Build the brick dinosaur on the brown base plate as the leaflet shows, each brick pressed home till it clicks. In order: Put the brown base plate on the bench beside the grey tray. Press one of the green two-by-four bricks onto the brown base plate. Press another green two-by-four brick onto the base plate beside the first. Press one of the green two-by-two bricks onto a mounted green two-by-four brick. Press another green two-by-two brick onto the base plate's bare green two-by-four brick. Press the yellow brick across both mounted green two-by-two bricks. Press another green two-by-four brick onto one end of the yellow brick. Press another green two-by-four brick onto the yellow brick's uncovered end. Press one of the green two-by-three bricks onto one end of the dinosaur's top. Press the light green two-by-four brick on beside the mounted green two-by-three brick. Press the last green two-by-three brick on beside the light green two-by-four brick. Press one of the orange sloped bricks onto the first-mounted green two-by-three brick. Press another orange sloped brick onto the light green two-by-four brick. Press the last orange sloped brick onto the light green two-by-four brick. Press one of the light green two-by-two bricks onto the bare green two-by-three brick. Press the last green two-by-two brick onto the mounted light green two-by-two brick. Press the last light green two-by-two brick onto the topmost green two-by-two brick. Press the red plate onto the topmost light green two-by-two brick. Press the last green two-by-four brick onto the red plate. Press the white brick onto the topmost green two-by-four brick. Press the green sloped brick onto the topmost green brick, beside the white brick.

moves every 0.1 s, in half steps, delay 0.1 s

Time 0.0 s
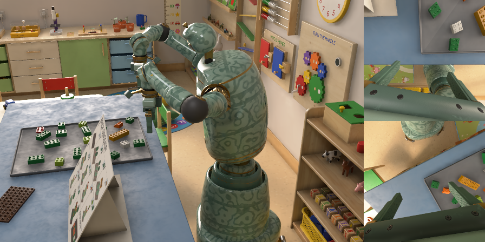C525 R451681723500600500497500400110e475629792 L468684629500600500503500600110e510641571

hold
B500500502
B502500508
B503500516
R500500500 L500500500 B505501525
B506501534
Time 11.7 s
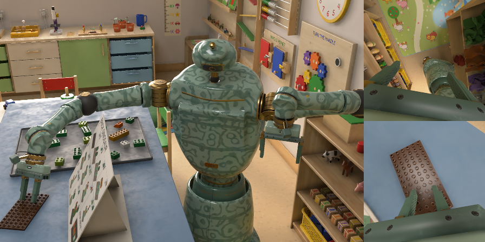C525 R365720552484587454406500533036e401665645 L582684561500600500406500533110e651641583

R510504556501484499500e485492560
R509504558501484499500
R509504558501484499500
R511504559501484499500
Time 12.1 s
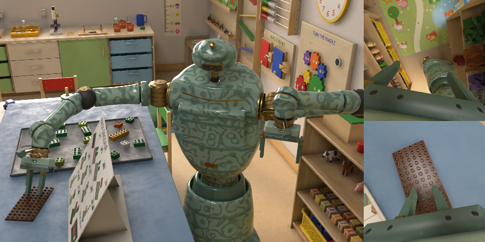C525 R367720564489587453403500523036e399664657 L582684561500600500406500533110e651641583

R511504559500484500500
R510504556501484501500
R510504553503484500500
R510504551501484499500
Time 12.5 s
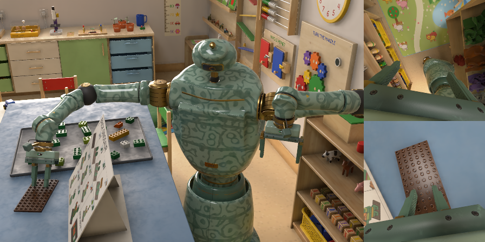C525 R369720575494587452401500512036e398665669 L582684561500600500406500533110e651641583

R507504542501488499500
R505504532503492500500
R503496517
R500486508500498500500
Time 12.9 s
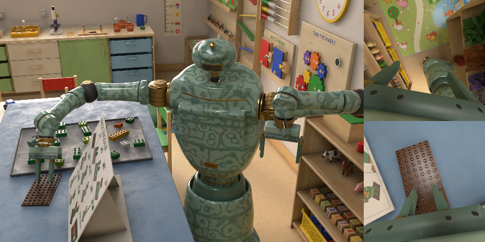C525 R370719581497588452400500506036e398665675 L582684561500600500406500533110e651641583

R500468503
R501458501
R501468501
hold
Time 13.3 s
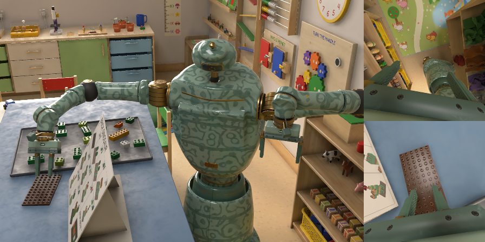C525 R370713581497588452400500505036e399664676 L582684561500600499406500533110e651641583

hold
R500498500
R501498499503500500540
R501498496508498500540
R501500490517496499540
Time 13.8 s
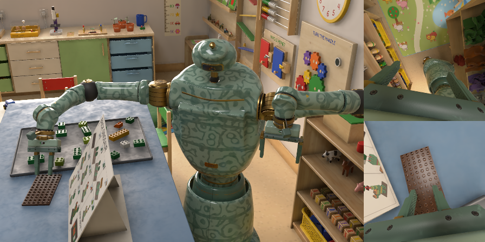C525 R370713581497588453400500505068e398664674 L582684561500600500406500533110e651641583

R501502484525496499534
R502504480531496499500
R504504479535494500500
R502502477535494500500
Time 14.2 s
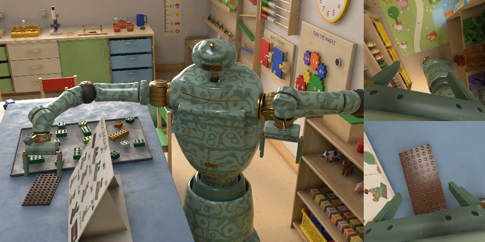C525 R370714578499595470400500502110e399661659 L582684561500600499406500533110e651641583

R502502480534496499500
R501502482530496500500
R501502487526496502500
R501500490520498502500
